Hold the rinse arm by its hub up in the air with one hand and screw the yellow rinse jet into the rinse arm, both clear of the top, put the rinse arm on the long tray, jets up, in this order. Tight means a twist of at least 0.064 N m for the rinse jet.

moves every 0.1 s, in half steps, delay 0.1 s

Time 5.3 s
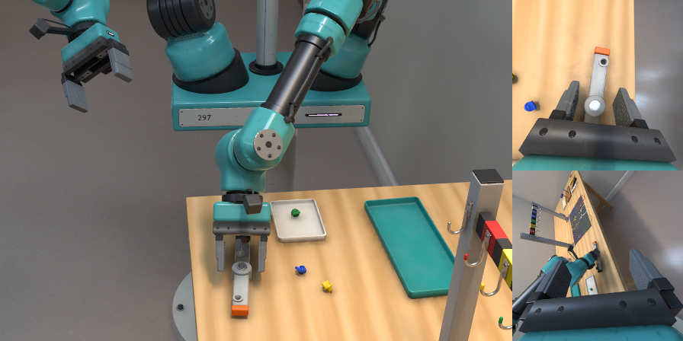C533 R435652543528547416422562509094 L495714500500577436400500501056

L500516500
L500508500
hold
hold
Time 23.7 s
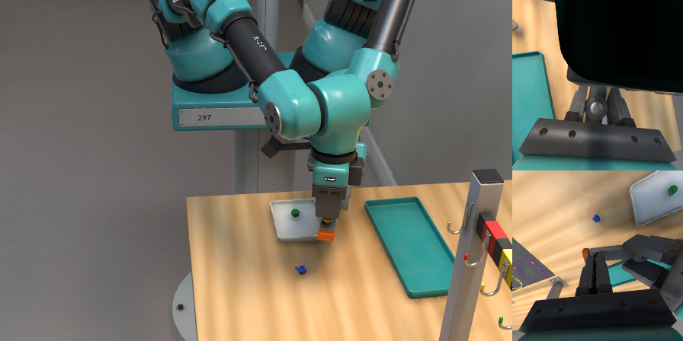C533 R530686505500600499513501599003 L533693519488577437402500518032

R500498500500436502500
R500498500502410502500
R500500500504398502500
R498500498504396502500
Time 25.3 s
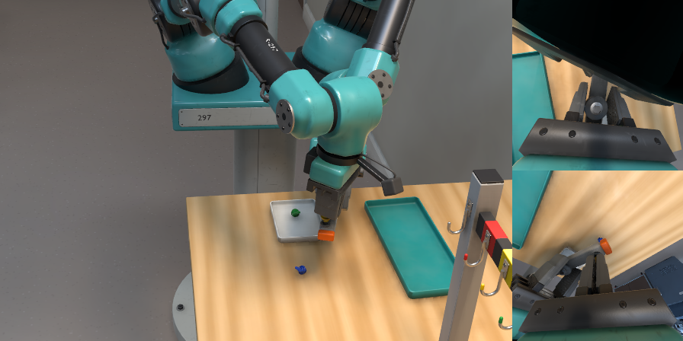C533 R529686505491600502460498409003 L533693519488577437402500518032

R500500500504464500500
hold
R500500500500498502500
hold
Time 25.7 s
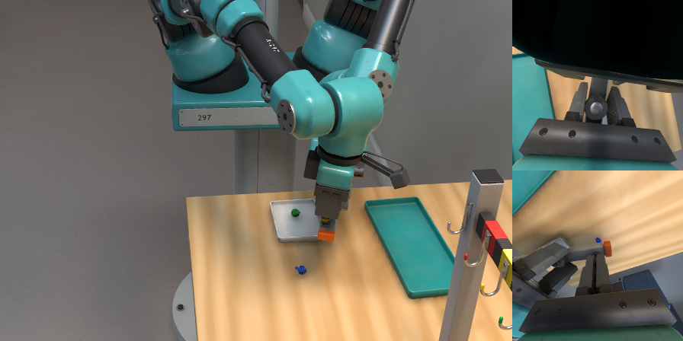C533 R529686505490600502481500402003 L533693519488577437402500518032

R500500500500500500500
hold
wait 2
R500502500
R502504500
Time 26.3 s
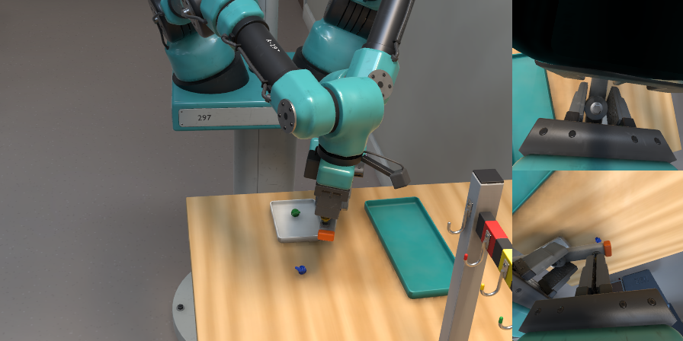C533 R529686505490599502481500402003 L533693519488577437402500518032

hold
R500502500
R500502500
R500504500
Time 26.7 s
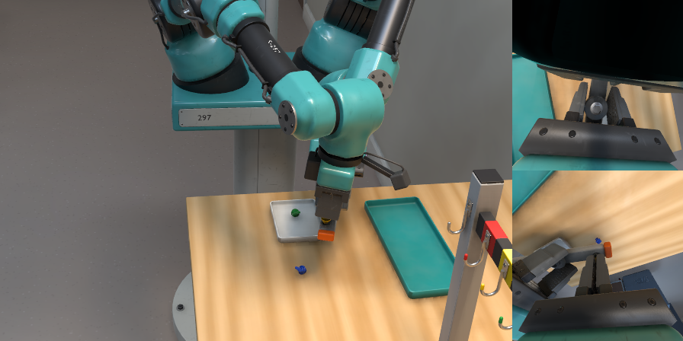C533 R529687505490599502481500402003 L533693519488577437402500518032

hold
R500504500
hold
R500502500
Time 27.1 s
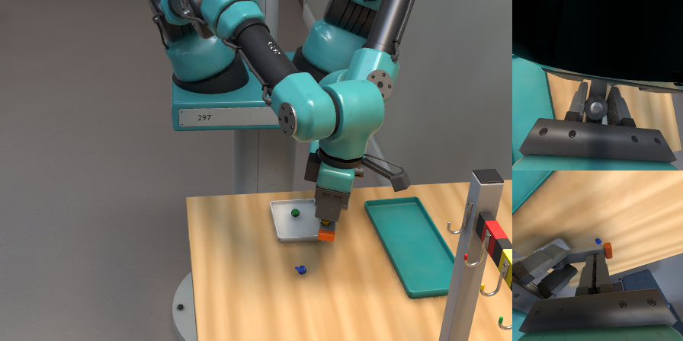C533 R529687505490599502481500402003 L533693519488577437402500518032

hold
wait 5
R500500500498506496500
R500500500497516490500
R500500500495534486500
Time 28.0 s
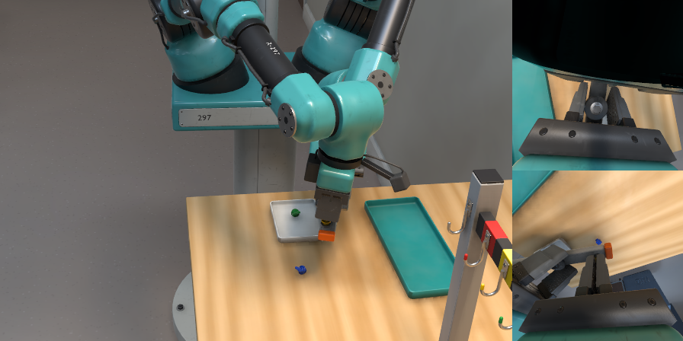C533 R529687505491600502480500402003 L533693519488577437402500518032

R500500500495552486500
R498500500497572492500
R500500498496588496500
R500500498498596498500
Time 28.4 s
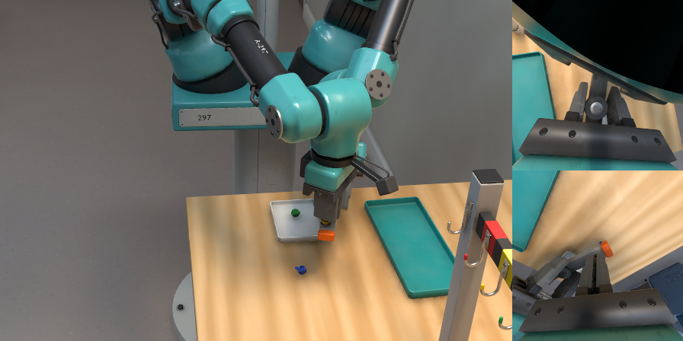C533 R529687505499600501445500417003 L533693519489577437402501518032

R498500500498598498500
R498502500498596500500 L500500500
R500500500498596500500 L500500500502498502500
R500502500498598500500
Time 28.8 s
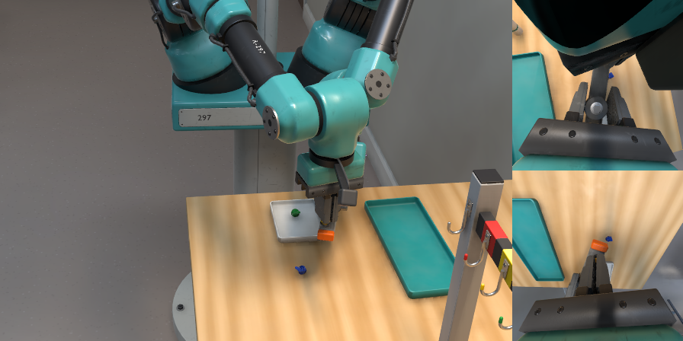C533 R529687505500600500403500474003 L533693519488576437402500518032

R498500500498598500500
R498500500498598500500
R500500500498600502500
R500500502500598502500 L502500500
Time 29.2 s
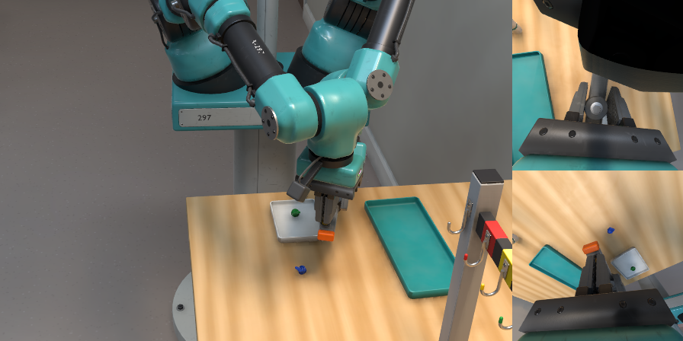C533 R529687505500600500411500546003 L533693519488577437402499518032

R500500502500598502500
R498500502500596502500
R498500502500594500500
R498498502500586500500
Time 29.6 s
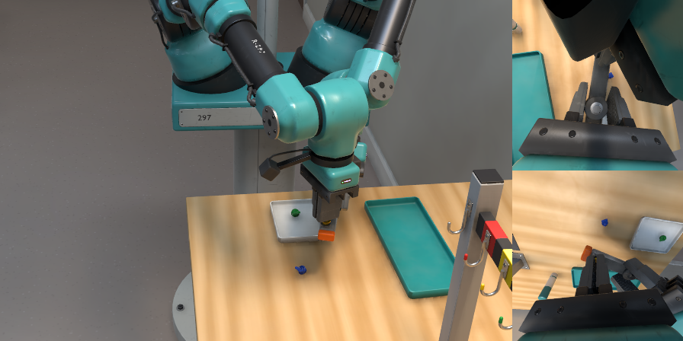C533 R529687505500600500465500594003 L533693519488577437402499518032

R500498500500568502500
R500498500500538502500
R500498500500514500500
hold
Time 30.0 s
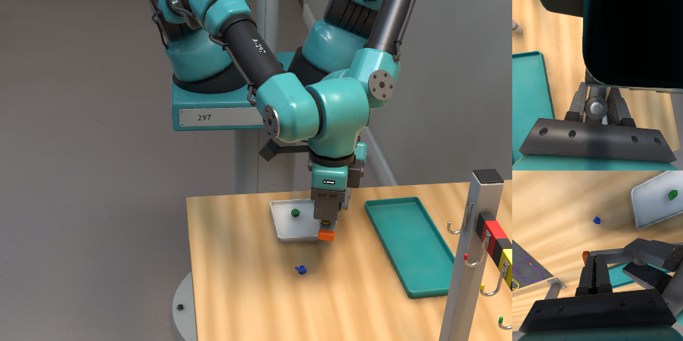C533 R529687505500600500513500599003 L533693519488577437402499518032

hold
R498498500500496500519
R498498500500486500500
R500500500500452500500
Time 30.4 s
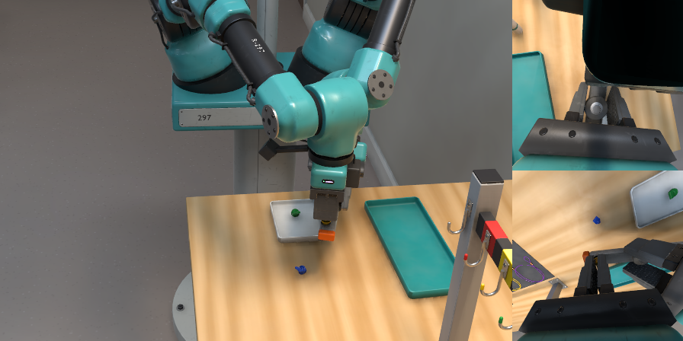C533 R529687505500600500512500599010 L533693519488577437402499517032

R502502502500416500500
R502502502500398500500
R500500500500396500500
R500502498500398502500
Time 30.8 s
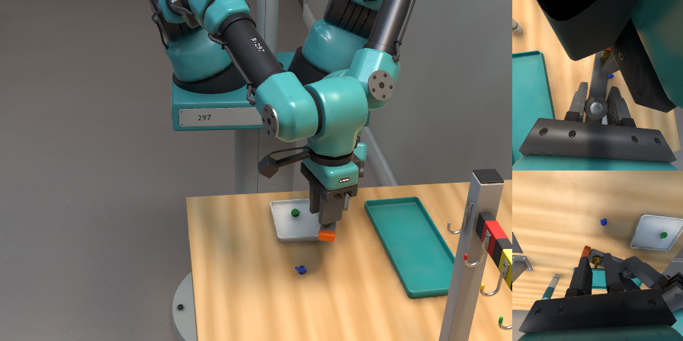C533 R529687505500600500452500588022 L533693519488577437402499517032

R500502500500396500500
R502502500502396500500
R500500500500396500500
R500500500500398500500
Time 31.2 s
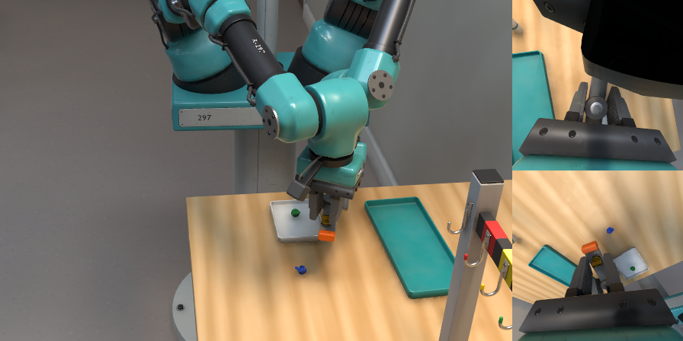C533 R529688505500600500404500529022 L533693519488577437402499517032

R500500500500398500500
R500502500500398500500
R500500500500396500500
R500500500500396500500
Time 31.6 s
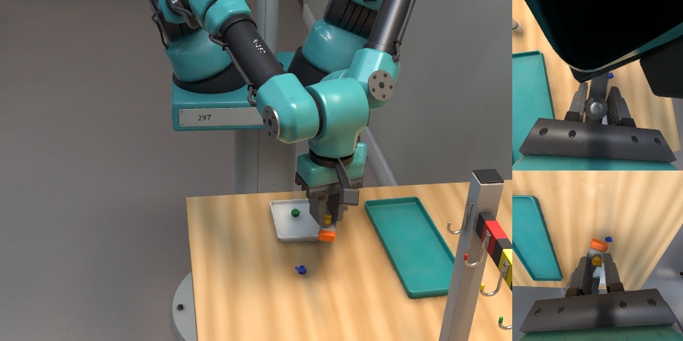C533 R529688505500600499411500454022 L533693519488577437402499517032

R502502500500398500500
R500502500500402500500
R500500500502418500500
R500500500502440500500
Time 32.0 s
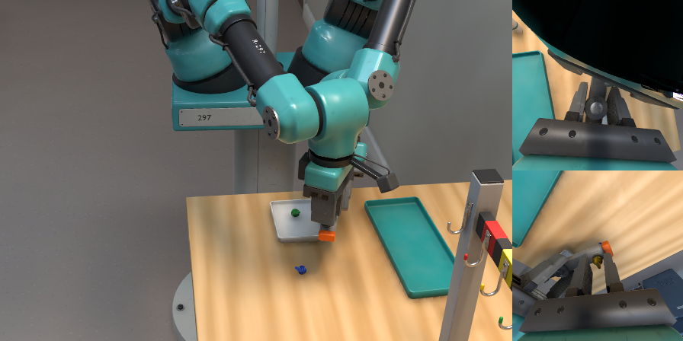C533 R529688505500600499466499406022 L533693519488577437402499517032

R500500500500470500500
R500500500500492500500
hold
hold
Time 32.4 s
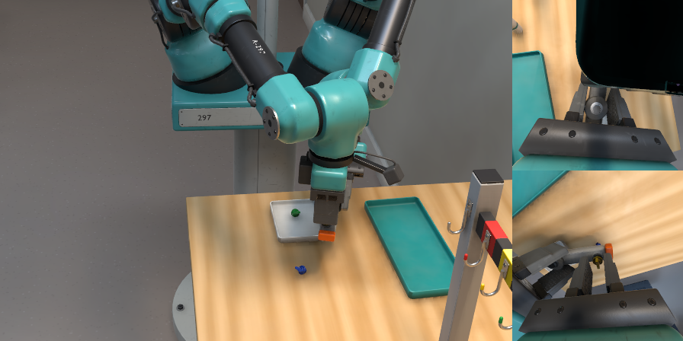C533 R529688505500600500486500401022 L533693519488577437402499517032

R500500500500504500478
R500500500500514500500
R500500500500548500500
R500500500500584500500
